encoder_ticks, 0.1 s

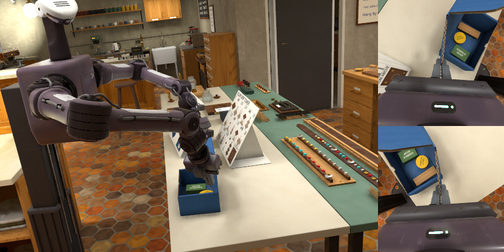R joints 88 54 -106 100 -47 5 71, 525 -156 150, 19 42 -89, 91 -42 -1, 2. L joints 77 63 -95 104 -43 4 67, 516 166 151, 26 -52 -82, -89 -46 1, 2. Torso joints 858. Base. Camera 525 -1221 687, -4 95 -30, 99 1 -11
3052,2664,845,3189,1509,2110,2858,2,2920,2760,968,3234,1562,2098,2805,2,858,0,0,2048

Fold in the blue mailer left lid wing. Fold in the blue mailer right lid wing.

3023,2686,867,3282,1521,1961,3060,0,2885,2783,979,3340,1602,1921,2993,0,860,0,0,2048
